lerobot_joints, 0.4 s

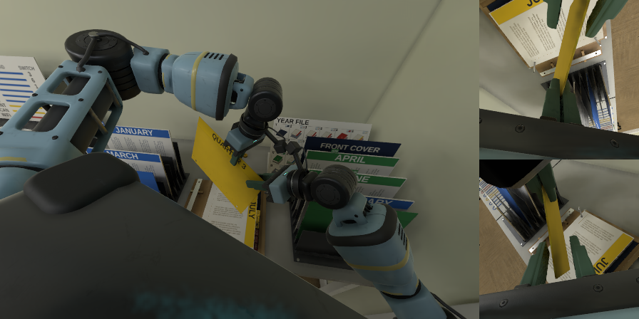R joints 52 6 -52 106 57 -68 -3, 386 154 292, 8 84 -54, 96 -20 -17, 30. L joints 119 38 -109 110 100 -97 -35, 404 230 321, -9 32 -94, -96 21 17, 1. Torso joints 504. Base. Head 30 45. Camera 102 41 681, 61 35 -71, 50 -87 0
{"right_j1.pos": 52.1, "right_j2.pos": 6.0, "right_j3.pos": -51.8, "right_j4.pos": 106.3, "right_j5.pos": 57.4, "right_j6.pos": -67.5, "right_j7.pos": -3.1, "right_grip.pos": 27, "left_j1.pos": 119.3, "left_j2.pos": 37.7, "left_j3.pos": -109.2, "left_j4.pos": 109.9, "left_j5.pos": 99.6, "left_j6.pos": -97.4, "left_j7.pos": -35.4, "left_grip.pos": 1, "t1.pos": 503.8, "forward.pos": 0.0, "left.pos": 0.0, "turn_left.pos": 0.0, "pan.pos": 30.0, "tilt.pos": 45.1}

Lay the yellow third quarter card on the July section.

{"right_j1.pos": 51.8, "right_j2.pos": 4.4, "right_j3.pos": -52.9, "right_j4.pos": 104.0, "right_j5.pos": 56.1, "right_j6.pos": -66.2, "right_j7.pos": -3.7, "right_grip.pos": 0, "left_j1.pos": 119.3, "left_j2.pos": 37.7, "left_j3.pos": -109.3, "left_j4.pos": 109.8, "left_j5.pos": 99.6, "left_j6.pos": -97.4, "left_j7.pos": -35.4, "left_grip.pos": 0, "t1.pos": 503.9, "forward.pos": 0.1, "left.pos": 0.0, "turn_left.pos": 0.0, "pan.pos": 30.0, "tilt.pos": 45.1}
